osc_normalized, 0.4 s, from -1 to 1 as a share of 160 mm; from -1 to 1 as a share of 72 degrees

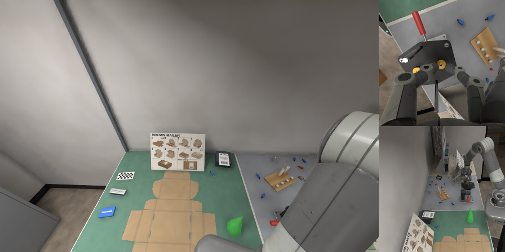R 407 -307 250, 8 6 -100, 99 -11 7, 13, tips 0 -19 176, 30 123 158, 0 17 178, -30 124 158. Base. Camera 23 181 903, 75 22 -62, 28 -96 0

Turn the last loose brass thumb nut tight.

[-0.002, 0.011, 0.001, -0.118, -0.043, 0.639, 0.80, 0.000, 0.000, 0.000, 0.000, 0.000, 0.000, 0.000, 0.000, 0.000, 0.000, 0.007, -0.005, 0.000, 0.000, 0.000]
